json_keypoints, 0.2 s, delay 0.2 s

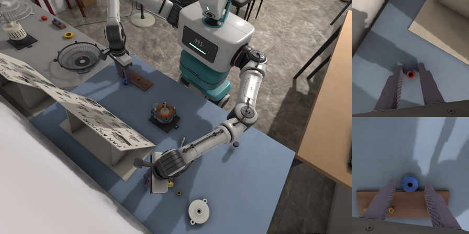R 432 -232 991, 0 0 -100, 0 -100 0, 56. L 694 253 968, 25 -22 -94, -66 -75 0, 30. Base. Camera 757 398 1715, -41 -32 -85, -70 71 8
{"right": {"points": [432.1, -232.5, 1111.0, 432.2, -194.3, 991.0, 432.2, -270.6, 991.0]}, "left": {"points": [663.6, 280.1, 1081.3, 677.0, 234.5, 968.4, 710.2, 271.9, 968.3]}, "base": [0.0, 0.0, 0.000]}

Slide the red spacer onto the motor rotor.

{"right": {"points": [432.4, -232.4, 1111.2, 432.4, -194.3, 991.2, 432.4, -270.5, 991.2]}, "left": {"points": [662.6, 280.5, 1082.1, 685.9, 246.0, 969.1, 699.4, 261.2, 969.1]}, "base": [-0.1, 0.0, 0.000]}
